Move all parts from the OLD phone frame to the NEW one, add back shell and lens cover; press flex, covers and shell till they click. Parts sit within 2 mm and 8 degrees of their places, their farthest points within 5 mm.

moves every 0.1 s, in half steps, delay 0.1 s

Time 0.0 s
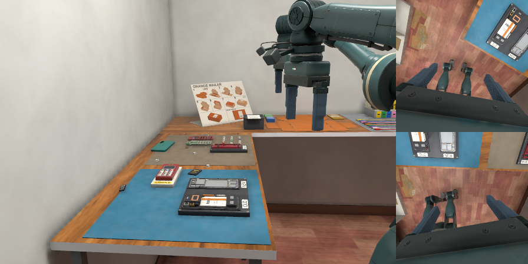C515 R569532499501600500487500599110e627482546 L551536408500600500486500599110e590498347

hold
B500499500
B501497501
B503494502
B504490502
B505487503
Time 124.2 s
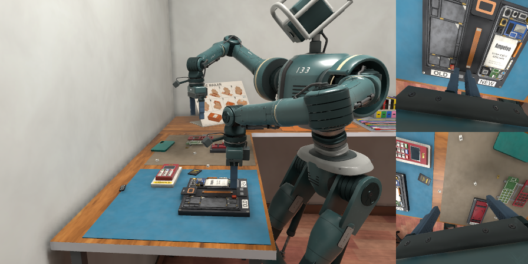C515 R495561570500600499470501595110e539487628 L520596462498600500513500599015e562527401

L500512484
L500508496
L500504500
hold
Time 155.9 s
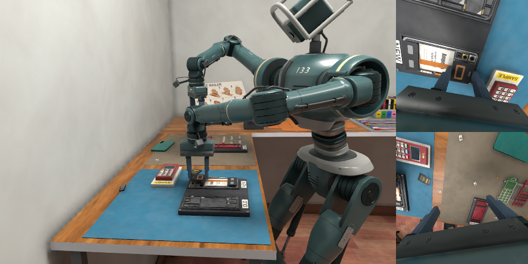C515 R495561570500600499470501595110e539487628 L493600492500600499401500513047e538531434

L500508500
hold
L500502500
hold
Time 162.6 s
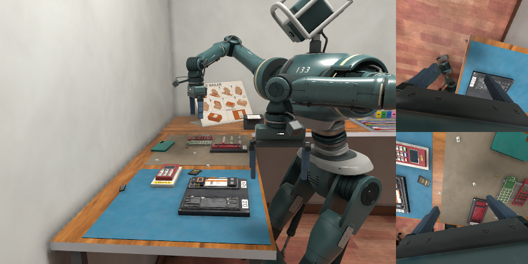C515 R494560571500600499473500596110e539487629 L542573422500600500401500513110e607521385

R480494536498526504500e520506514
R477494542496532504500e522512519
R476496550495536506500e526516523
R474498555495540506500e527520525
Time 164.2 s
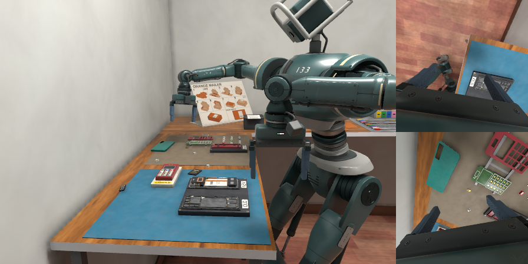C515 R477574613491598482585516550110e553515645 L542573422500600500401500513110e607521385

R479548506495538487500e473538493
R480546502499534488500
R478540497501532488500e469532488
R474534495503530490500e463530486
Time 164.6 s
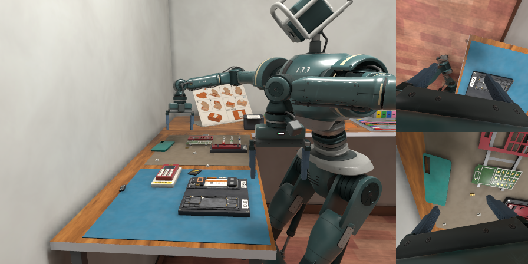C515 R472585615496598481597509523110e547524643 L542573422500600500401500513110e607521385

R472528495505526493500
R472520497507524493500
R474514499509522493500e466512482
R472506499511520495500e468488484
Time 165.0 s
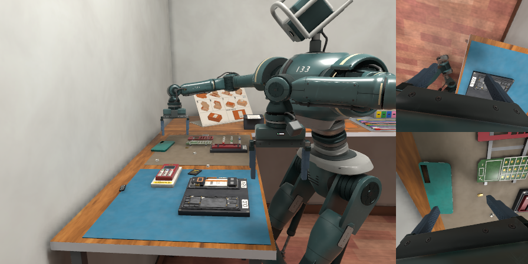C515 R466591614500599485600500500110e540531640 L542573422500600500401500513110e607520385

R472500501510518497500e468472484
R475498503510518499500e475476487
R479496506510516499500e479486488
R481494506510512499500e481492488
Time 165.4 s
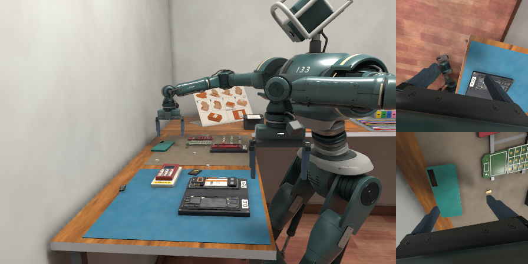C515 R460592615500600493599499485110e533527636 L542573422500600500401500513110e607520385

R483492504508510501500e485492490
R487494505508508501500e489492493
R491496505506506501500
R494496503
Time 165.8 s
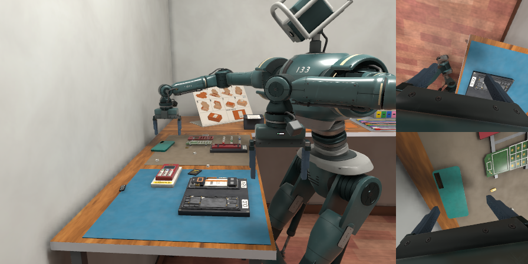C515 R457590616500600499598500478110e529526633 L542573422500600500401500513110e607520385

hold
hold
hold
R496506502500500500479
R490516503
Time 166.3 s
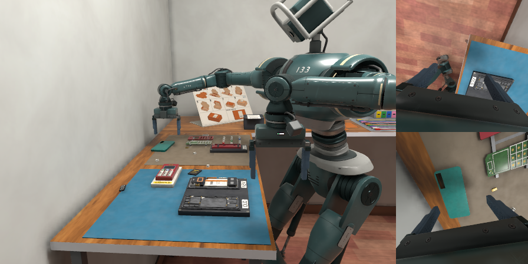C515 R456590616500600500597500477110e529525633 L542573422500600500401500513110e607521385

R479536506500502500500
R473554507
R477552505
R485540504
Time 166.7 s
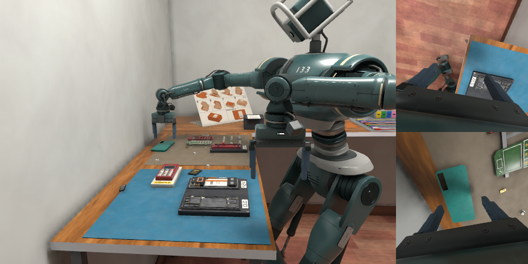C515 R453596617500600500597500476089e525528630 L542573422500600500401500513110e607521385

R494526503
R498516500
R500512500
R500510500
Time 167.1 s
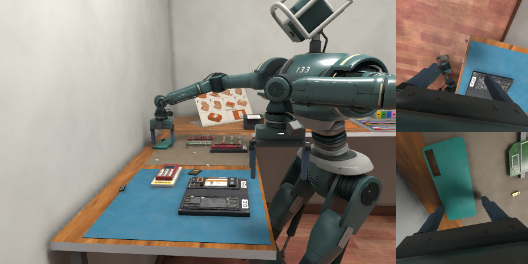C515 R450604618500600500597500476089e522530627 L542573422500600500401500513110e607521385

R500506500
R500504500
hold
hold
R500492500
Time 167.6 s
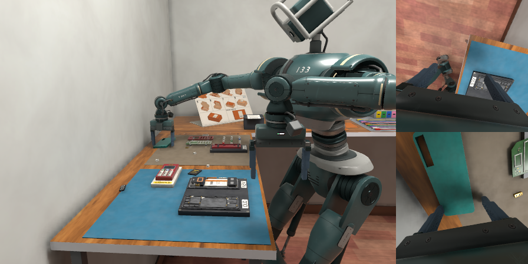C515 R450605618499600500597500476089e522531627 L542573422500600500401500513110e607520385

R500478500
R500464500
R500458502
R501472508
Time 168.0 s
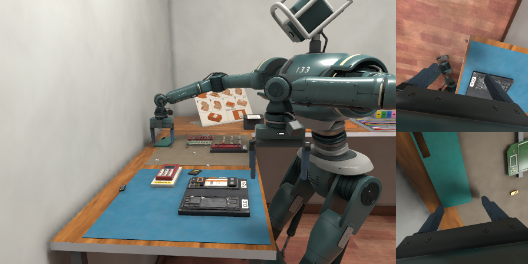C515 R450601618500600500597500476089e523529628 L542573422500600500401500513110e607521385

R500488516
R501498530
R503500543
R504502551502498500500
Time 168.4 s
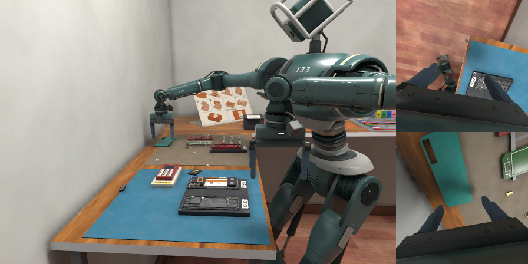C515 R450597620500600500597500476089e524528629 L542573422500600500401500513110e607521385

R502506549
R500508536
R499506522
R499506510
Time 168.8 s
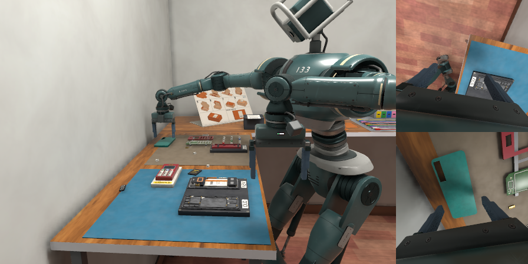C515 R450598631500600500597500477089e524529629 L542573422500600500401500513110e607521385

R500506502
hold
hold
hold
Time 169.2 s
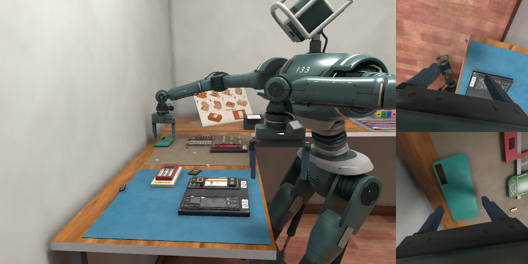C515 R450599632500600500597500477089e524529629 L542573422500600500401500513110e607521385

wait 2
R501504510498498500500
R502510518496496500500
R502518520
R500522518498498500500
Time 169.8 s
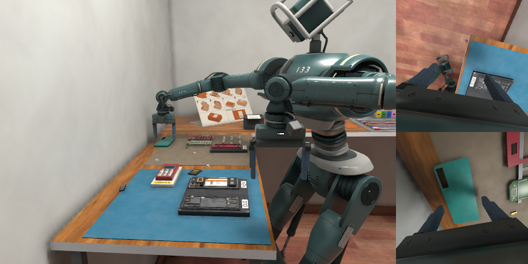C515 R451600635500600499598500479089e524530629 L542573422500600500401500513110e607521385

R501522512498498500500
R500516504
R500512500
R500510500
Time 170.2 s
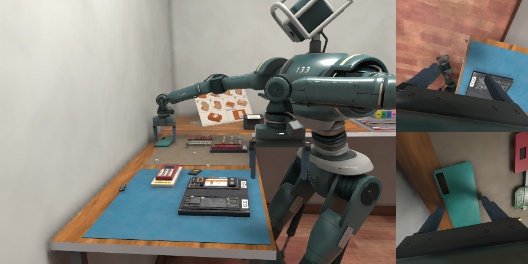C515 R451605637500600497598500480089e523532628 L542573422500600500401500513110e607521385

R500506500
R500504500
hold
hold
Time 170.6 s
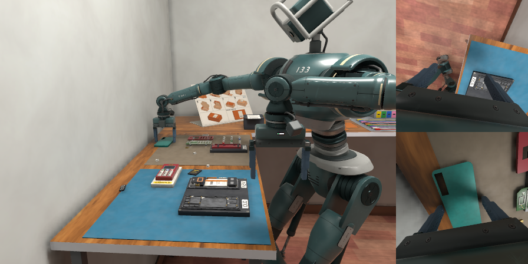C515 R451606637500600498598500480089e523532627 L542573422500600500401500513110e607521385

hold
R500500500500500500497
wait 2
R500500500500500500497
hold
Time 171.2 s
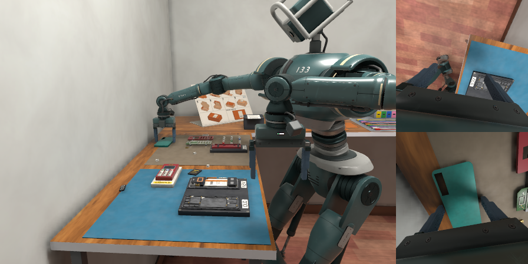C515 R451606637500600498598500480086e523532627 L542573422500600500401500513110e607521385

R500500500500500500497
hold
R500500500500500500497
hold
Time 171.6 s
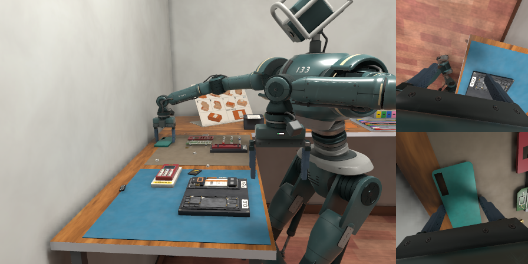C515 R451606637500600498598500480080e523532627 L542573422500600500401500513110e607521385

R500500500500500500497
hold
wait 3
R500488500
R500474500
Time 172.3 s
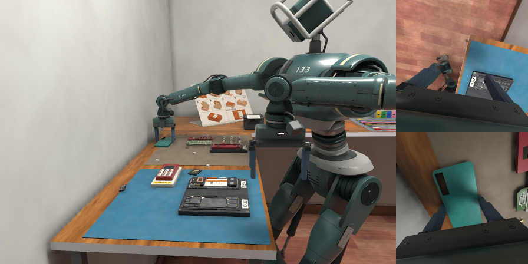C515 R451606637500600498598500480076e523532627 L542573422500600500401500513110e607521385

R500462500
R500460498
R503468488500496500500
R509482477500492500500
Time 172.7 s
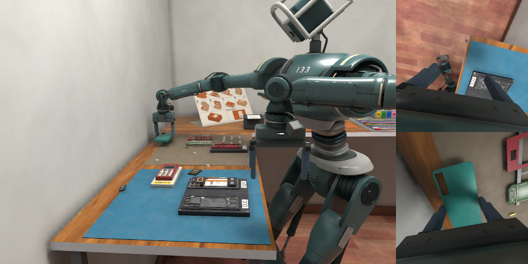C515 R451599637500600498598500480076e524530629 L542573422500600500401500513110e607521385

R517486456500486500500e516484518
R524486434500480498500
R530486417500474500500
R533486407500470500500
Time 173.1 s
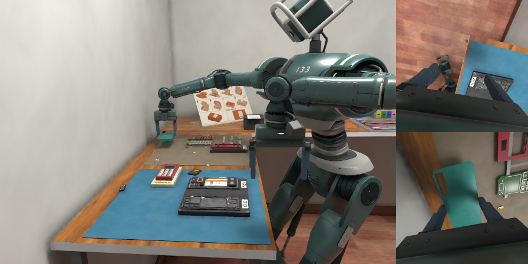C515 R454595627500600498600500490076e528527632 L542573422500600500401500513110e607520385

R535486403498470500500
R535486401498470500500
R535488401500470498500
R535490401500470498500
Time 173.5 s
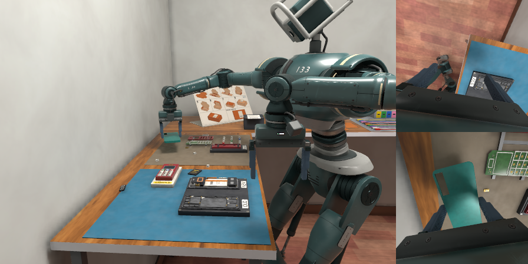C515 R462592607500600498599500513076e531526635 L542573422500600500401500513110e607520385

R535490403498468500500
R535492401498468500500e480494486
R535494401500470500500e470492478
R535494401500470500500
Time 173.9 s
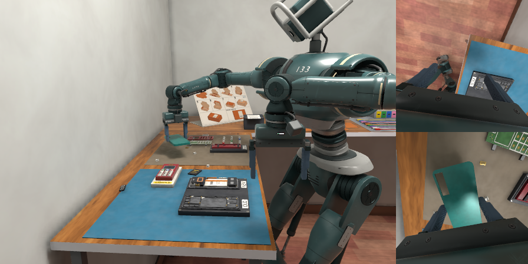C515 R471590583500600499592500539076e528525633 L542573422500600499401500513110e607520385

R535496401500470498500
R535498403498470498500
R537500402498468500500
R535498401500468500500
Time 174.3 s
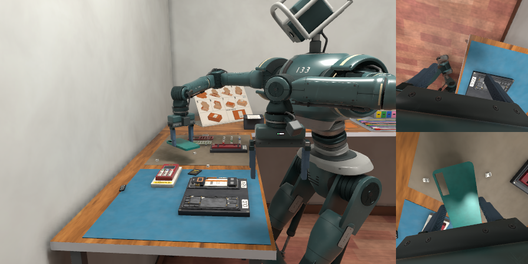C515 R479589561501600499581500559076e520525626 L542573422500600499401500513110e607521385

R535500401500470500500
R537502402500470500500e455496438
R537504404498470500500
R535504403498470500500
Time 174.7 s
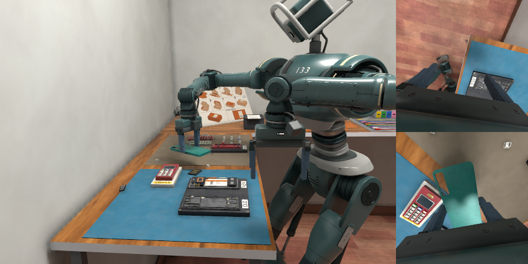C515 R487589540501600500564499576076e510525613 L542573422500600499401500513110e607521385

R535506403500470500500
R535508403500470500500
R537508404498470500500
R537510404498470502500
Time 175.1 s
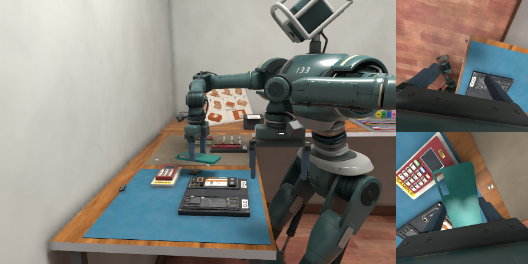C515 R494590521501600500548499588076e502527595 L542573422500600499401500513110e607521385

R535512401500468502500
R535512405500470500500e491506404
R532512413500472500500e496500411
R529514427498476502500e502508426
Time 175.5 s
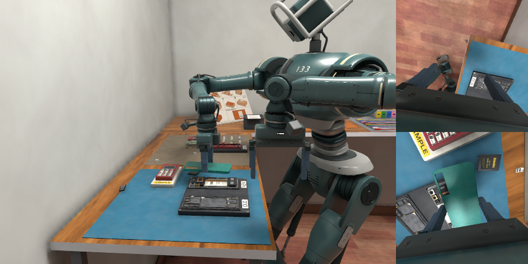C515 R503593498501600500523500597076e498529574 L542573422500600499401500513110e607520385

R520512450498484500500e504512450
R512510469498490500500
R504510486
R500504496
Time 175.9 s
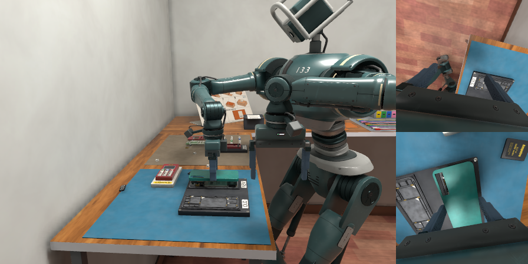C515 R507596488500600500512500599076e499530562 L542573422500600500401500513110e607521385

hold
hold
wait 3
R500508504500502500500
R499516508
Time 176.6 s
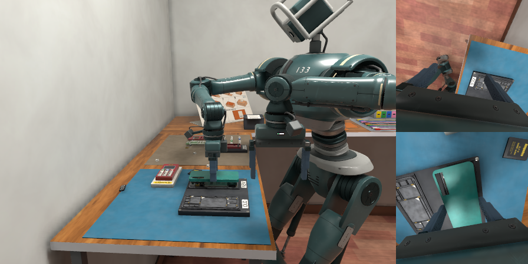C515 R507596488500600499512501599076e499531562 L542573422500600500401500513110e607521385

R499520508
R500518502
R500514500
R500508500
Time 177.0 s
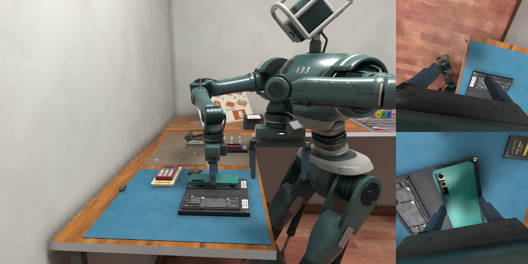C515 R507600489500600499513501599076e499533563 L542573422500600500401500513110e607521385

hold
hold
R500500500500500500504
hold
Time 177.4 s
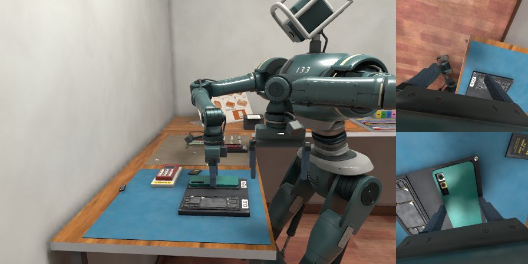C515 R507601489500600499513501599076e499533563 L542573422500600500401500513110e607521385

hold
hold
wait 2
R500492500
R500484500502500498500
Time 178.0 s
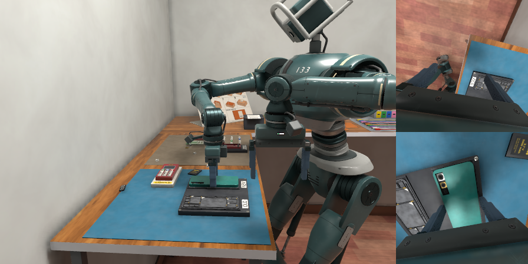C515 R507601489500600499513501599080e499533563 L542573422500600500401500513110e607521385

R498486500
R498492500
hold
hold
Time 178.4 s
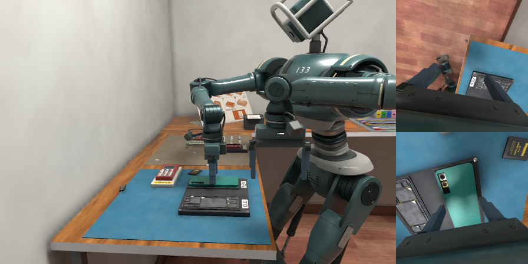C515 R507598489501600500513500599080e499532562 L542573422500600500401500513110e607521385

R500500500500500500474
hold
hold
hold
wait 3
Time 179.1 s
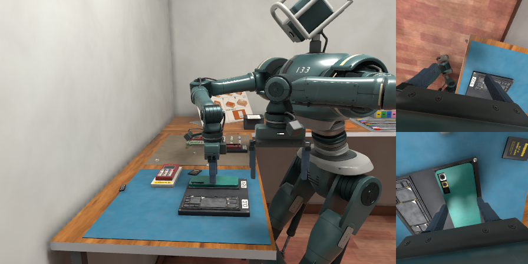C515 R507598489501600500513500599068e499532563 L542573422500600500401500513110e607521385

hold
hold
R500506500
R500510500
R500512500
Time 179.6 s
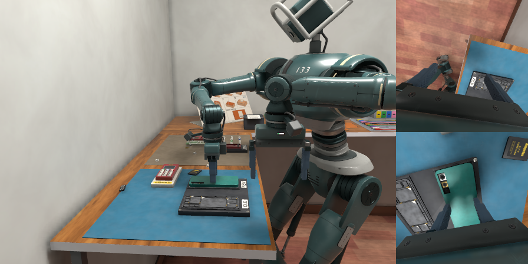C515 R507598489501600500513500599054e499532563 L542573422500600500401500513110e607521385

R500512500
R500518500
R500524500
R500530500
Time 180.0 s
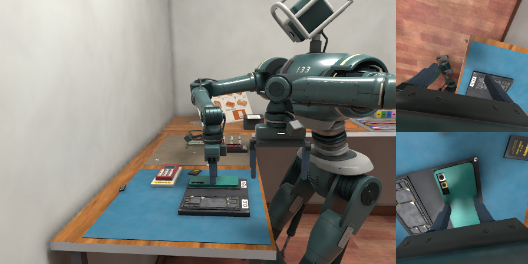C515 R507600489501600500513500599054e499533562 L542573422500600499401500513110e607521385

R502534500
R502536500
hold
hold
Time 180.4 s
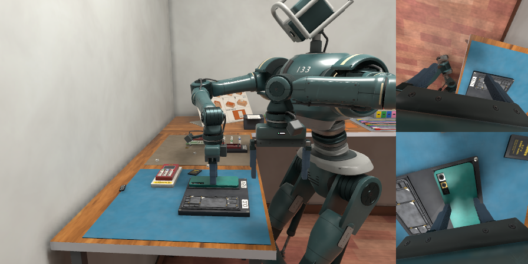C515 R507600489500600500513500599054e499533562 L543573422500600499401500513110e607521385

R500522500
R500506500
R500480500
R500448500
R500428500
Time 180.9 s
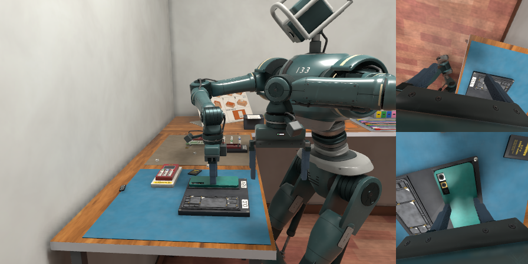C515 R507599489501600501513499599054e499532562 L542573422500600500401500513110e607521384

R500430500
R500448498
R500466500
R500484500
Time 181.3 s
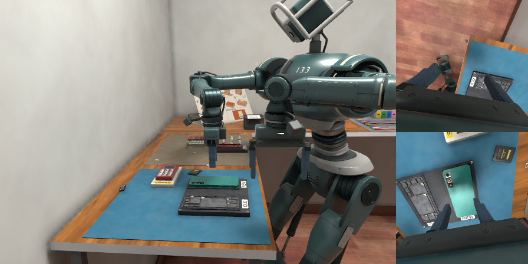C515 R507586489501600500513500599054e498525563 L542573422500600500401500513110e607521385

hold
hold
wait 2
B501502503
B505508512
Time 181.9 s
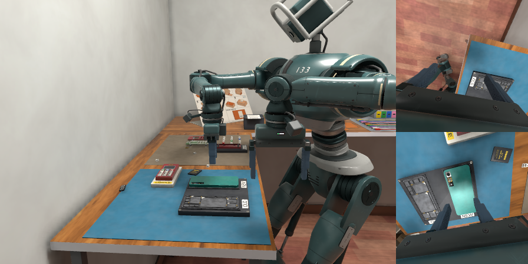C515 R507583489501600500513500599054e498524563 L542573422500600500401500513110e607521385

B511516525
B517523536
B520529544
B521532548
